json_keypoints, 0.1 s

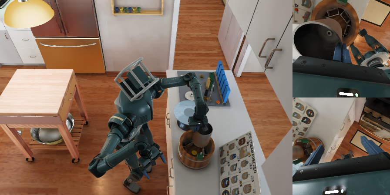R 390 -380 372, 42 0 -91, -32 -94 -15, 110. L 475 7 303, 0 0 -100, -84 -54 0, 3. Base. Camera 617 -874 1507, -34 59 -73, 87 50 0
{"right": {"points": [339.3, -380.4, 481.0, 410.6, -319.5, 381.9, 369.2, -441.2, 362.6]}, "left": {"points": [474.5, 6.4, 423.2, 465.2, 0.5, 303.1, 484.4, 12.8, 303.2]}, "base": [0.0, 0.0, 0.000]}

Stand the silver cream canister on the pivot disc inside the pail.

{"right": {"points": [339.2, -380.3, 480.7, 410.6, -319.5, 381.6, 369.1, -441.2, 362.3]}, "left": {"points": [462.0, -8.2, 413.2, 453.6, -13.0, 293.1, 470.9, -2.9, 293.2]}}
